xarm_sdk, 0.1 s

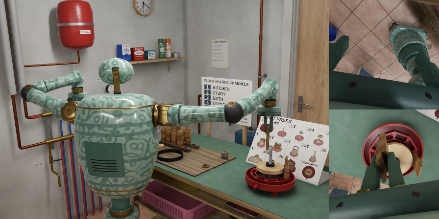R 211 -718 259, 0 0 -100, -6 -100 0, 13. L 361 376 295, 0 0 -100, 0 -100 0, 110. Base. Camera -1390 -565 714, 95 22 -21, 22 -98 -3
right.set_servo_cartesian([210.6, -718.5, 258.8, 179.9, 0.0, -3.3])
right.set_gripper_position(101)
left.set_servo_cartesian([360.8, 375.9, 295.2, 180.0, 0.0, 0.1])
left.set_gripper_position(850)
base.move(0.0, 0.0, 0.0)

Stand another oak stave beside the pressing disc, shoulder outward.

right.set_servo_cartesian([180.9, -750.8, 266.4, 179.4, -0.1, 6.2])
right.set_gripper_position(0)
left.set_servo_cartesian([360.8, 375.8, 295.3, 180.0, 0.0, 0.1])
base.move(0.1, 0.1, 0.0)
